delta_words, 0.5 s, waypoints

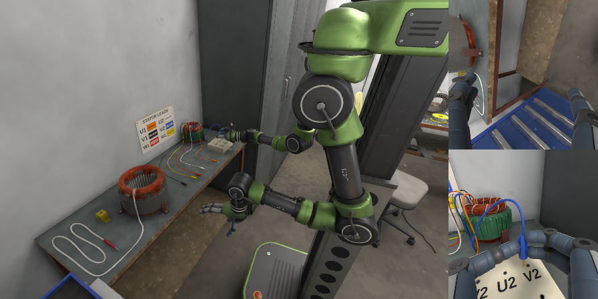R -26 678 1299, -65 11 75, 75 -8 66, 6, tips 0 -12 128, 12 11 130, -12 11 130. L -28 708 581, -59 77 24, 71 64 -29, 126, tips 0 75 145, 12 -74 147, -12 -74 147. Base. Camera 1578, 0 53 85, 100 0 0

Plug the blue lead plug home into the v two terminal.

R left 2 down 10 away 14 tipaway 4 cw 1 tipleft 3 close 6t500507496i500494497m500495497 L down 1 near 1 B500501500
